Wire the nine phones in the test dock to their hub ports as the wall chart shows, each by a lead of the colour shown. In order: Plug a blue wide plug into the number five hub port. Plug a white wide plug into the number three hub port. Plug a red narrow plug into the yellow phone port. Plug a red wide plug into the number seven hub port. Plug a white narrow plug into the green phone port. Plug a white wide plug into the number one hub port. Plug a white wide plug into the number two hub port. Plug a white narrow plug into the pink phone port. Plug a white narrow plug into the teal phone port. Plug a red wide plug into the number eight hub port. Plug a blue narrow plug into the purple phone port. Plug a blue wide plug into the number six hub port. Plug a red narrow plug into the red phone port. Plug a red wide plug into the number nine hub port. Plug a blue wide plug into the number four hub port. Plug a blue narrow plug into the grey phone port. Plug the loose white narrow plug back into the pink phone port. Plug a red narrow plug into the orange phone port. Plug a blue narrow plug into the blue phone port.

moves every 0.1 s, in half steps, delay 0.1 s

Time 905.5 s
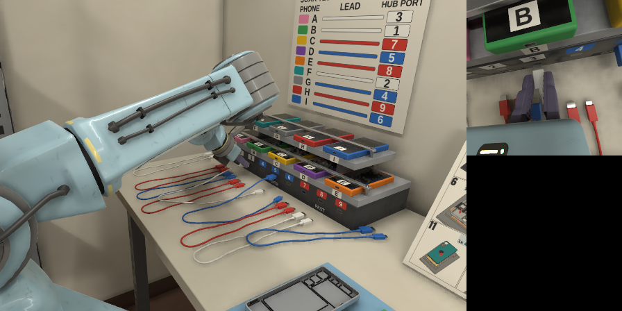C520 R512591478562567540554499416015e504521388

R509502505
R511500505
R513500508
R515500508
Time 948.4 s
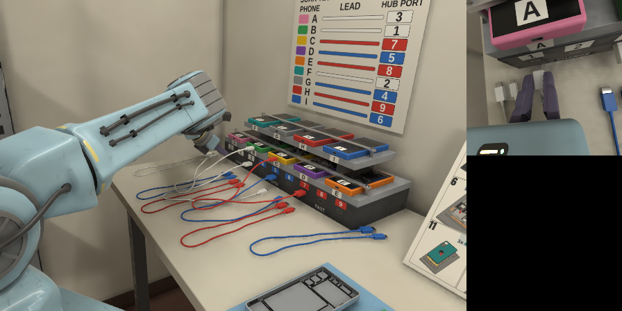C520 R496591501563567540554500416015e482531405

hold
R502498502
hold
R502498504
R505500507500498500500
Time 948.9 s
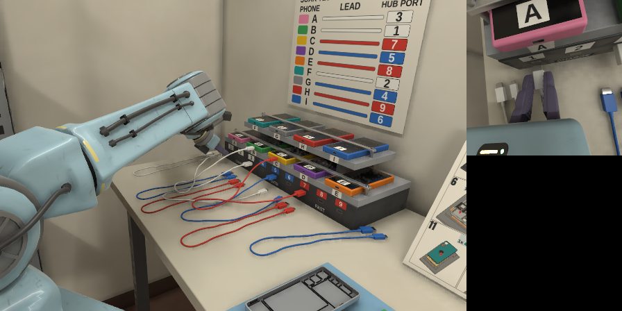C520 R496591501563567540554500416015e482531405

R507500507
R509500505
R509500505
R511500507
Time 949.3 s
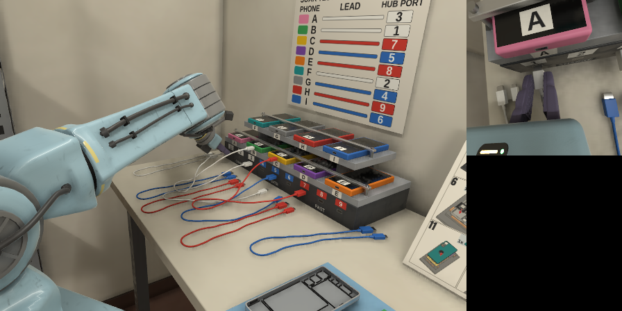C520 R497591503562567540555500416015e481532406

R513500508
R517500510
R519500510
R519500510
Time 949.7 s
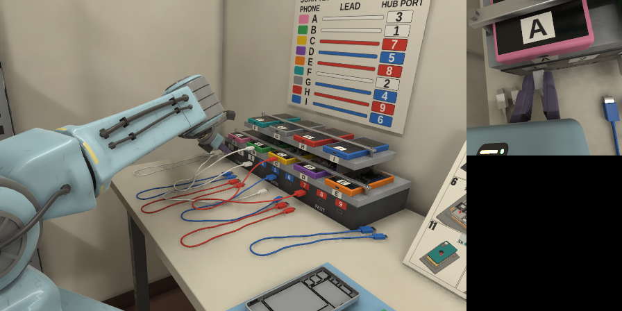C520 R499591503562568540555499416015e481533406

R500500500500500500500
hold
R502500500502500498500
hold
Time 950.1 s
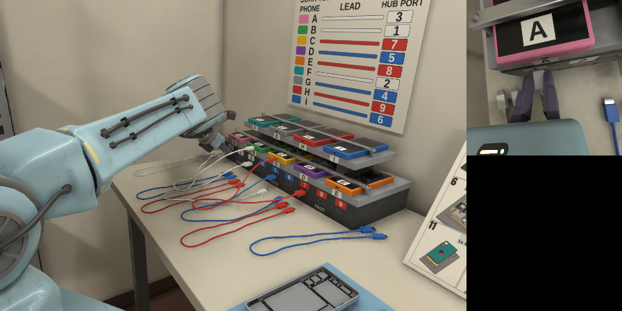C520 R499591503562568540555499416015e481533406

R502500500
hold
R502500500500502500514
R502500500500502500509
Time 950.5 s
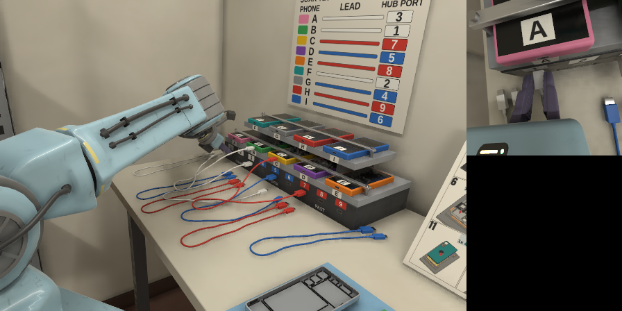C520 R499591503562567540555500416015e481533406

hold
hold
R498496498
R487484490
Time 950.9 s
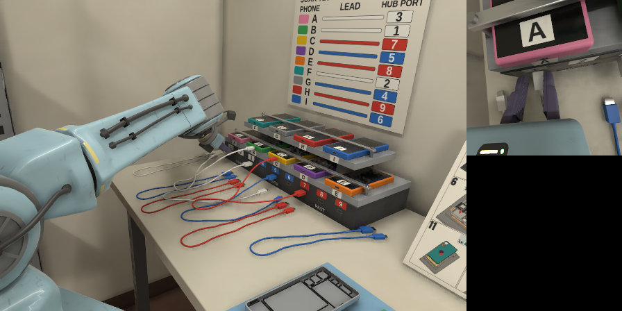C520 R499591503562567540554500416024e481533406

R473472487
R454470495500496500500
R439478509500494500500
R422492527500490500500
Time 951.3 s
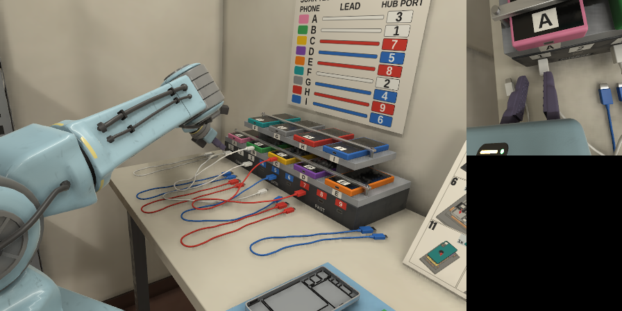C520 R492586502562567541556500417024e481528405

R419502539500490500500
R433506536500492500500
R457504523500494500500e470522513
R480502512e487516507
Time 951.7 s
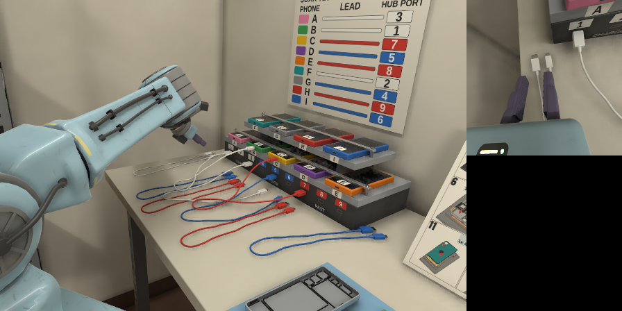C520 R478586509559567545560500420024e470529410

Re494504503
hold
hold
R509512507500500500497
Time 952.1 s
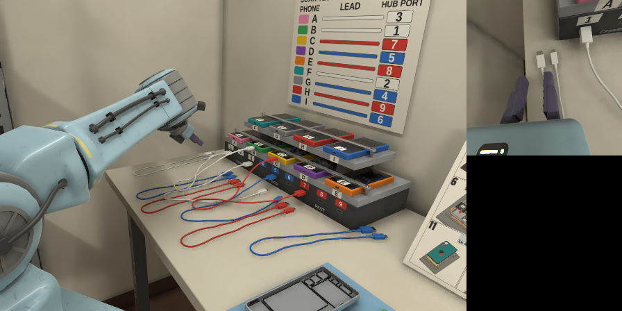C520 R475586510558567545562500421024e468531411

R518524514
R524532519
R524532519
R522530517
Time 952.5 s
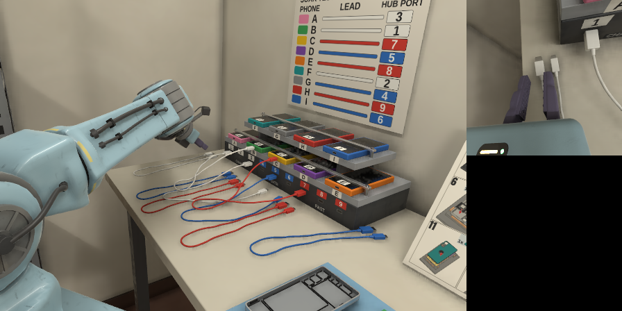C520 R479591513558567545561500421021e466536412

R518528514
R511522509500498498500
R505518505
R506510501
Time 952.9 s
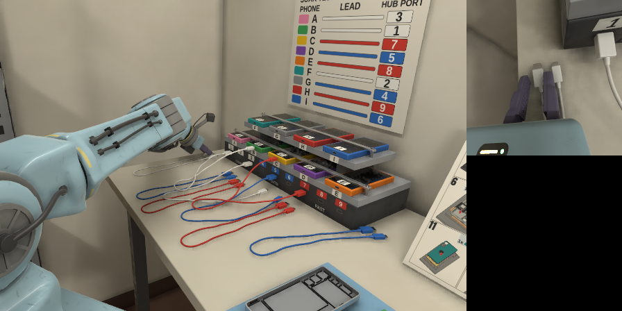C520 R482596516558567546562500421021e462544414

R502504500
hold
hold
R498500502500500500488
hold
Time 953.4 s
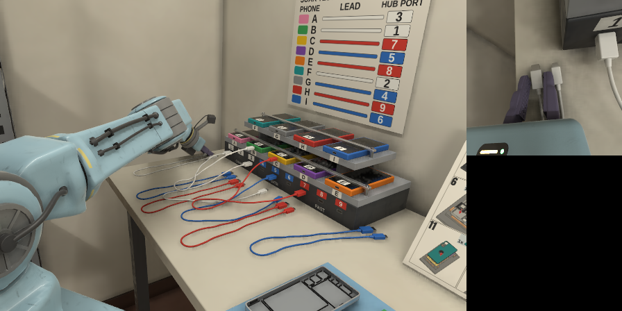C520 R483597516559567546562499422021e462545414

R500500500
hold
hold
hold
R498490500
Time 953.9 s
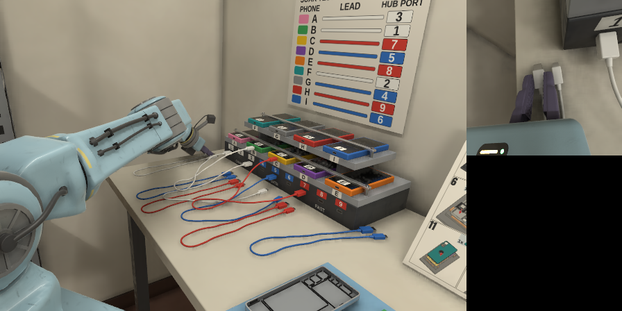C520 R483597516559567546562499422015e462545414

R496470498
R491448493
R484430484500502502500
R476418469
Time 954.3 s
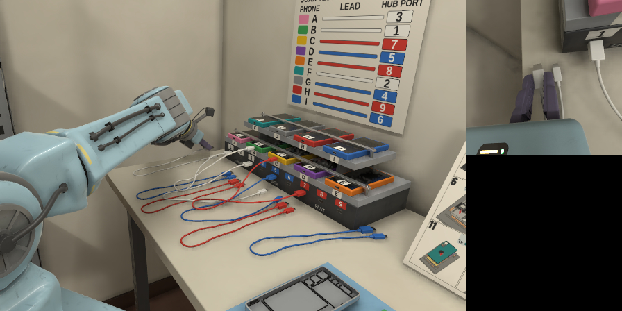C520 R481589515559567546562499422015e464539413

R469410454500504500500e539412474
R471418438500506500500e542412469
R479434425
R500470417498506500500
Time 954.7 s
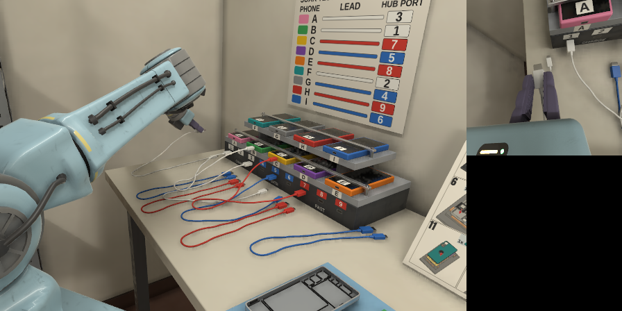C520 R475572504559567545560500420015e472521408

R526518417498506500500
R548554433498506502500e558492467
R564564453500506502500e555518476
R572564474500506500500e549532482
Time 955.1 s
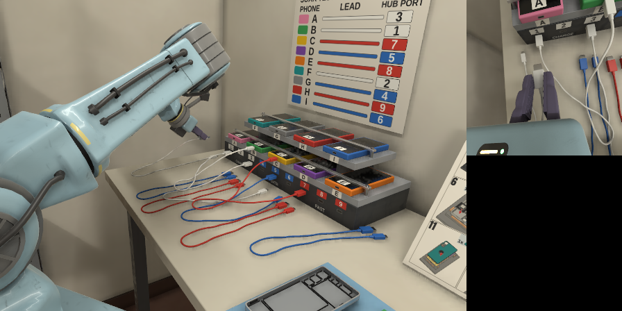C520 R482576488561567542557500418015e483511400

R575558495e537540490
R570548506500502500500e529542495
R557536511500502500500e520538498
R543524513
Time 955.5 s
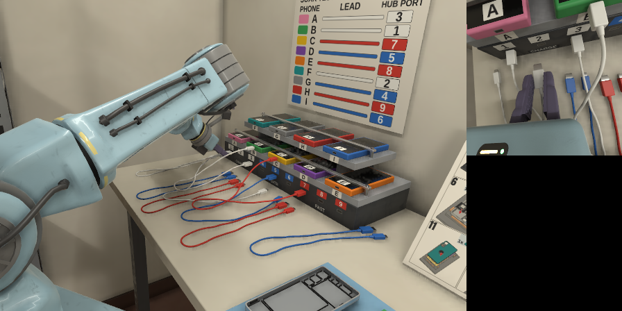C520 R497587487562567540555500416015e492519397

R534518516
R523512513
hold
R502500500
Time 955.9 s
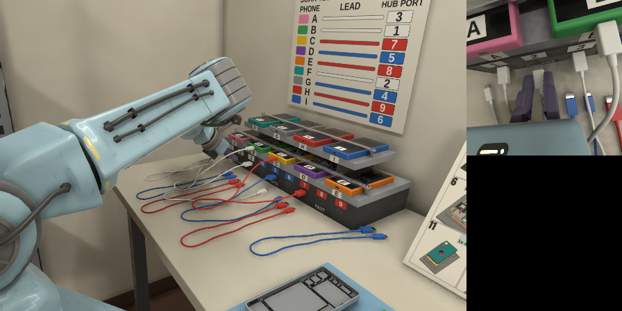C520 R503591490562567540554499416015e493524398

hold
hold
R502500500
R504500500
R506500503
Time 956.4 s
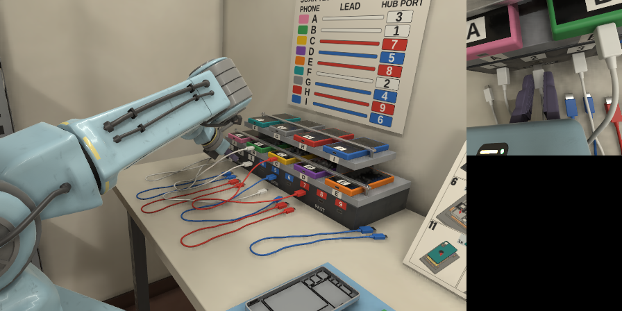C520 R504591490562567540555500416015e493524397

R507500505
R509500505
R511500505
R513500508
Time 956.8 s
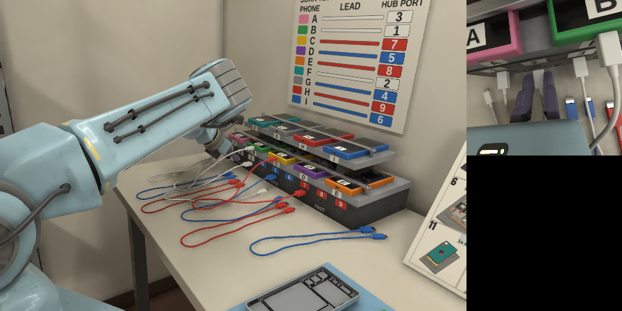C520 R505591491562567540555500416015e493525398

R515500508
R517500510
R519500510
R519500510
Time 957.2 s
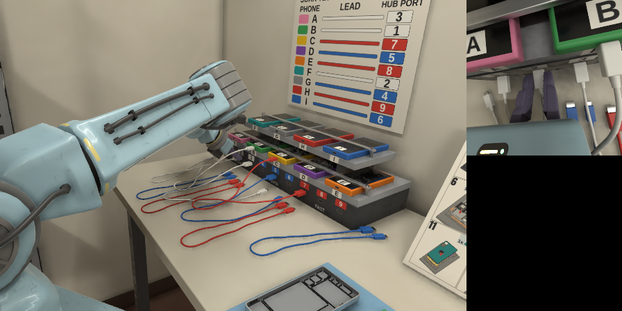C520 R506591492562568540555499416015e493526398

R500500500
hold
hold
R502500500
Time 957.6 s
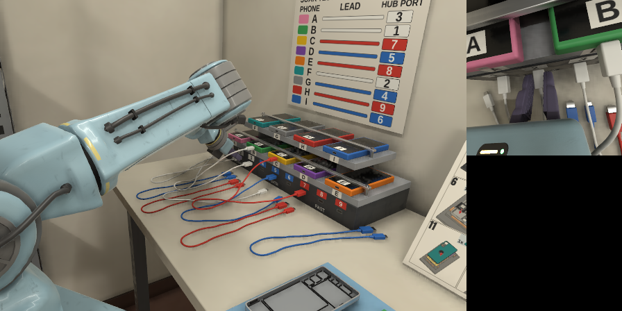C520 R506591492562567540555500416015e493525398

hold
hold
R502500500500502500515
R502500500500502500510
hold
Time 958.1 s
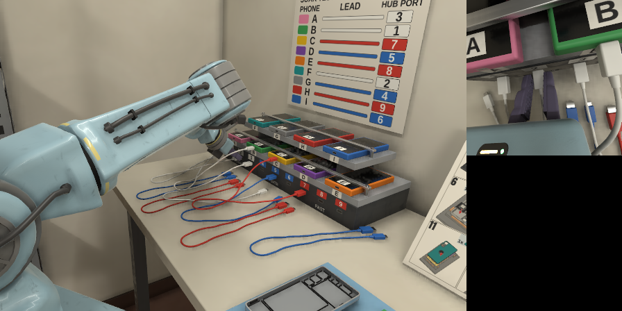C520 R507591492563567540554500416020e493526398

hold
R495494495
R485480488
R475466477
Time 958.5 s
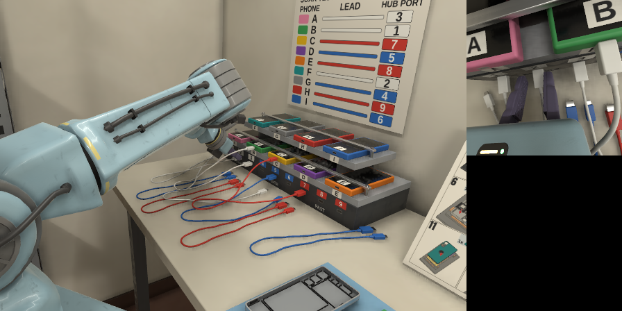C520 R506590491563567540554500416025e493525398

R468458466500498500500
R466452450500494500500e516436468
R466448429500492500500e524426452
R480452413500492502500e531422439
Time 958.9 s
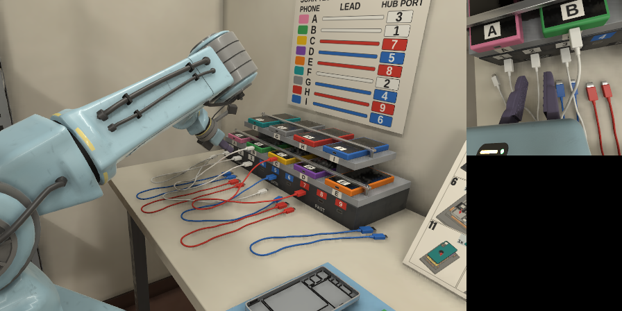C520 R499580482562567542557500418025e495514393

R507466404498490502500e543434429
R534482403498490500500e552450420
R552494403500490500500e557464414
R560500406500492500500e557474410
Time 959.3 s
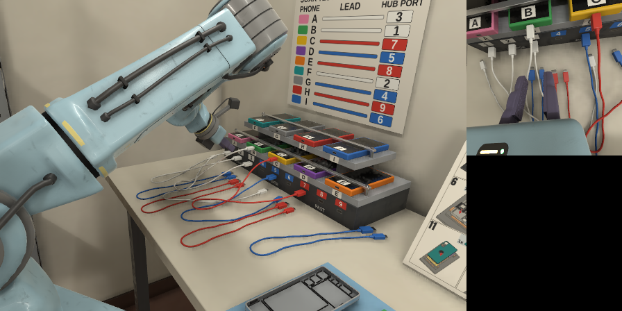C520 R502574461558567546563500422025e504499378

R564506407500492500500e555484408
R559522414498490500500e555500412
R553540426498490500500e553522428
R545552443500492500500
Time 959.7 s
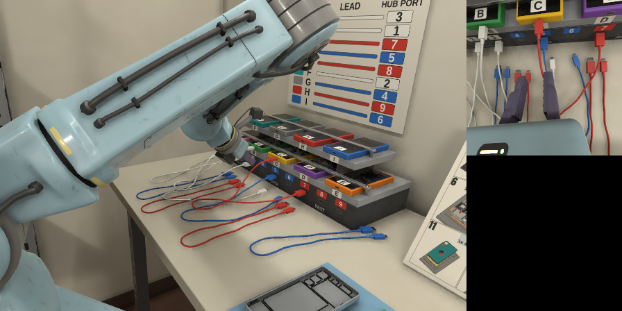C520 R513576444555567550567500426025e516496359

R531548461500494500500
R517534480
R505514493
hold
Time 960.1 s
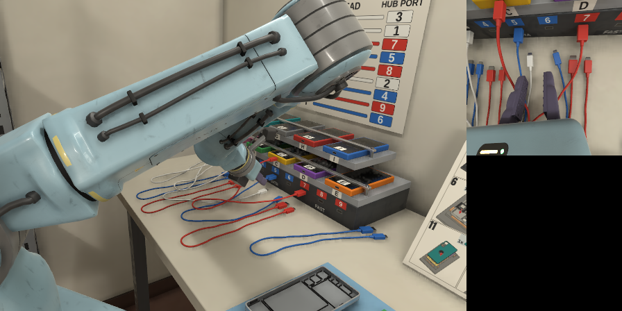C520 R520586435553567552571499429025e523502350

hold
hold
R509512513500504500492
R517524526500510500500
R521532531500512502500
